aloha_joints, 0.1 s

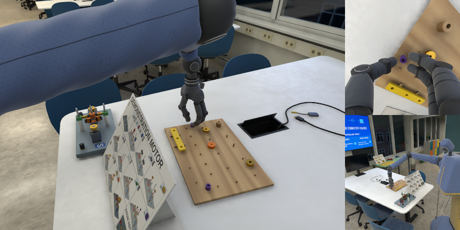R joints 103 33 -126 78 -67 14 -123, 901 -349 48, 0 -5 -100, -22 -97 5, 24, tips 0 -24 176, 15 23 178, -15 22 178. Torso joints 620. Base. Camera 123 -710 650, 71 43 -56, 51 -86 -1
[1.803, 0.582, -2.197, 1.364, -1.161, 0.247, -2.143, 0.16, 0.000, -0.024, 0.176, 0.015, 0.023, 0.178, -0.015, 0.022, 0.178, 0.620, 0.000, 0.000, 0.000]

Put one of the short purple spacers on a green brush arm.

[1.786, 0.582, -2.197, 1.360, -1.147, 0.235, -2.141, 0.10, 0.000, -0.020, 0.176, 0.015, 0.019, 0.178, -0.015, 0.019, 0.178, 0.620, 0.000, 0.000, 0.000]
